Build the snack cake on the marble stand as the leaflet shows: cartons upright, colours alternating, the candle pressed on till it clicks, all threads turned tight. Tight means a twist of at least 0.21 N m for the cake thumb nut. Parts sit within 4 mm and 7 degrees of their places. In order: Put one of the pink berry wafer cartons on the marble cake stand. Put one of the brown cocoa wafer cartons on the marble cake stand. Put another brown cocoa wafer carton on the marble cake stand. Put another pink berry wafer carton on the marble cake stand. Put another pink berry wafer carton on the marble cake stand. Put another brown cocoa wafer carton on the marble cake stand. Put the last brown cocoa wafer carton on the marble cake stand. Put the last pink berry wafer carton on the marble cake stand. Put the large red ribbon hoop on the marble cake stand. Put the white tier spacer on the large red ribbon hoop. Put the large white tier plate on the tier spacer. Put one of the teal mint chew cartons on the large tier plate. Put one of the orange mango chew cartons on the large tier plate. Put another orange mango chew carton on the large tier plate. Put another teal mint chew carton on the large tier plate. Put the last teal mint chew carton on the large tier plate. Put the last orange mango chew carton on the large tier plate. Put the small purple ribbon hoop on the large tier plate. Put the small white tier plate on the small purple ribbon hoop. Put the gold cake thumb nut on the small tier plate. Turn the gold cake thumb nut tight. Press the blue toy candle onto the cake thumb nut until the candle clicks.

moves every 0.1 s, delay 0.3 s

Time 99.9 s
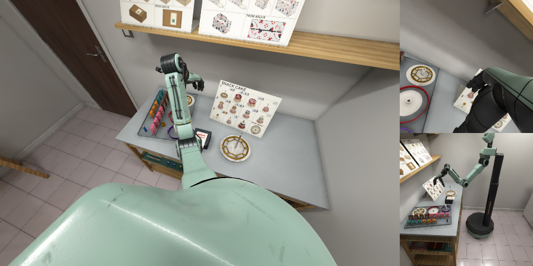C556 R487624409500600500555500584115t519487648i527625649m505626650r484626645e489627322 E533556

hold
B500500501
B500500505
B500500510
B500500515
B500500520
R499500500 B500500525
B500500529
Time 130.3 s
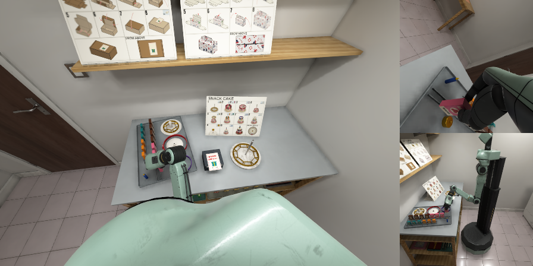C552 R444674339494590543401500485004t519539648i521571650m508553581r486550572e492664250 E457552

R533489518501518499500
R533490517501518499500
R533490516500518499500
R533491516500518500500
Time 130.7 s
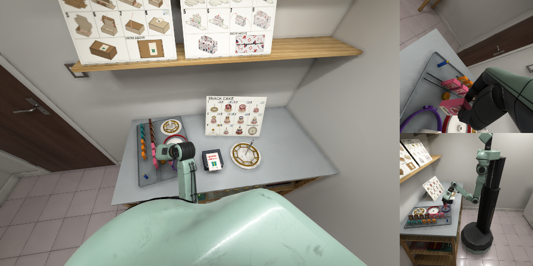C552 R459667347505590543401500512004t519539648i521571650m508554576r486551568e492664253 E457552

R533492516501518500500
R534492516501519499500
R534493515500519499500
R534494514500518499500
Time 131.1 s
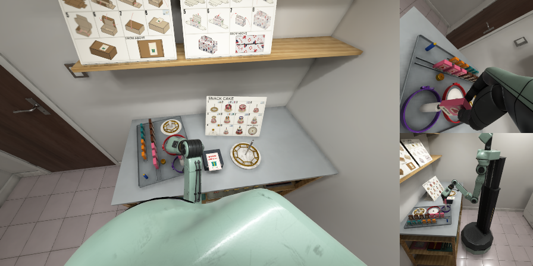C552 R474663354516590540408499539004t519539648i521571650m508554576r486551567e493664256 E457552

R534494514500517499500
R534495514500518499500
R534495513501518499500
R534495513501518499500
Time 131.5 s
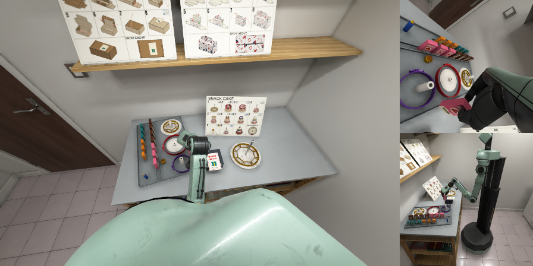C552 R490660360527590534422499563004t519539648i521571650m508554576r486551567e494663260 E457552

R534496512500518499500
R535496512500518499500
R535496512501518499500
R535497512501518499500
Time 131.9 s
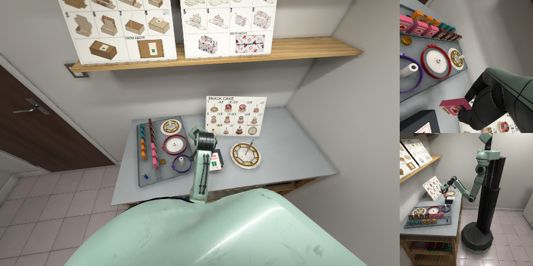C552 R505658366535590525443499582004t519539648i521571650m508554576r486551567e496662265 E457552

R535497511500518500500
R536497511500518499500
R536498510500518499500
R536498510501518499500
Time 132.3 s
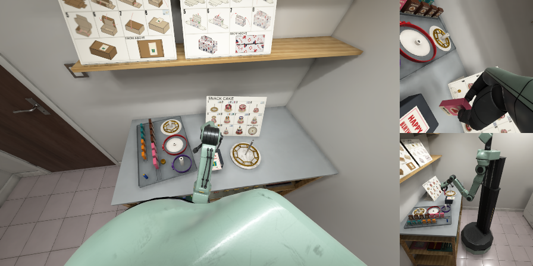C552 R521657370540590515467499594004t519539648i521571650m508554576r486551567e498661271 E457552

R537498509501517499500t502510497r500501500
R537499508500517499500
R537500508500518499500
R537500509500518499500
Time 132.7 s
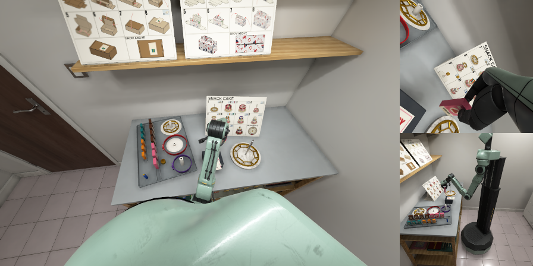C552 R538655374543590503494499600004t519539648i521571650m508554576r486551567e502658278 E457552

R537500508500518499500
R537500507501517499500
R538501506501517499500
R539502505500518499500
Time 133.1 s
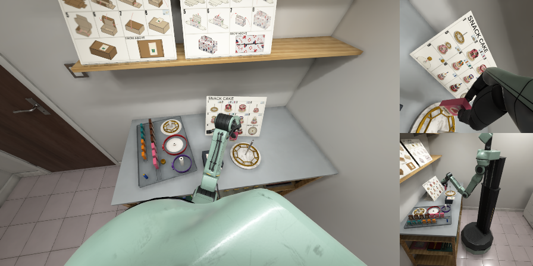C552 R555655377542590491522499598004t520540648i521572650m508554576r486552567e506655286 E457552

R538504505500518499500
R538505505500518499500
R539506504500517499500
R538509503500516499500
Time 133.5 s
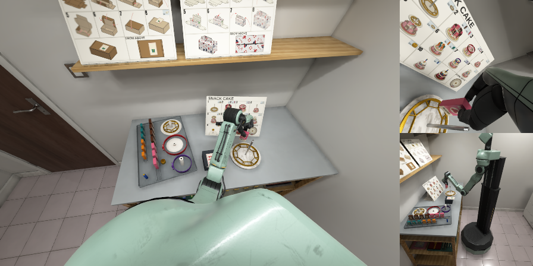C552 R571656379538590480548499588004t520540648i521572650m508554576r486552567e512650294 E457552

R533514502501515499500
R526517501501512499500
R514512500500506499500
hold
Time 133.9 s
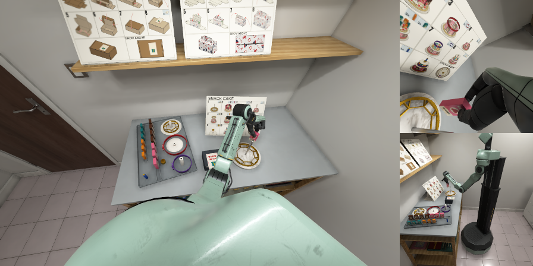C552 R588659380532590471569499572004t520540648i521572650m508554576r486552567e518643301 E457552

R499501500
hold
R499503500
R499518500500499500500
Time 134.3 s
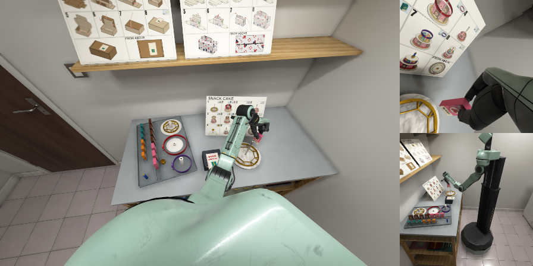C552 R593663380530590468575499566004t520540648i521572650m508554576r486552567e521641303 E457552

R498533500500498500500
R498536499
R498532499
R499526500
